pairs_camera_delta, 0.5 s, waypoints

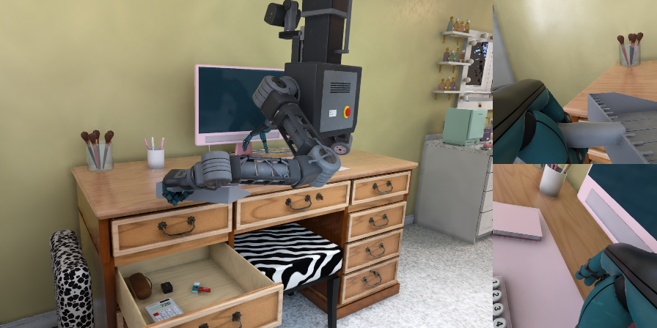R 48 -73 1852, -8 99 11, -98 -10 20, 96, tips 15 -12 123, 21 106 124, 4 106 125, -13 107 122. L -196 95 1043, -17 68 71, 90 39 -16, 0, tips 14 -39 122, 20 -45 124, 5 -46 123, -12 -43 119. Base. Camera 1250, 3 -97 -22

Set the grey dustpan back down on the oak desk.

R: position x=+0 y=+0 z=+0 | L: position x=-108 y=-36 z=+170 rotation rx=+2.8 ry=+26.1 rz=+4.8 thumb thumb_x=+13 thumb_y=-27 thumb_z=-12 index index_x=-2 index_y=+21 index_z=-12 middle middle_x=+0 middle_y=+5 middle_z=-3 ring ring_x=+0 ring_y=+0 ring_z=+0 | base forward=+0 left=+0 turn_left=+0.0
